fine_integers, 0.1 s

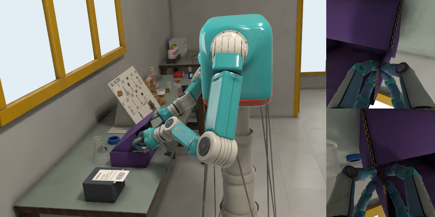R 402 -46 90, 82 33 -47, 18 62 76, 23, tips 0 -18 121, 19 0 123, 0 19 123, -19 0 123. L 398 155 99, 82 -34 -45, -17 61 -77, 4, tips 0 8 123, 9 0 123, 0 -9 124, -9 0 124. Base. Camera -6 1446 685, 20 -93 -31, -98 -19 -8
40217,-4601,9042,6942,20600,8584,2344,0,-1793,12073,1931,0,12294,0,1891,12346,-1912,0,12282,39754,15470,9916,-7004,20480,-8750,448,0,840,12293,900,0,12329,0,-948,12382,-917,0,12385,0,0,0

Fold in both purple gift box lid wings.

39824,-4745,9064,6946,20630,8550,2390,0,-2091,12223,1481,0,12194,0,1342,12146,-1458,0,12182,39714,15367,9834,-6940,20513,-8784,0,0,469,12118,138,0,11888,-100,56,11778,-171,0,12066,17,0,0
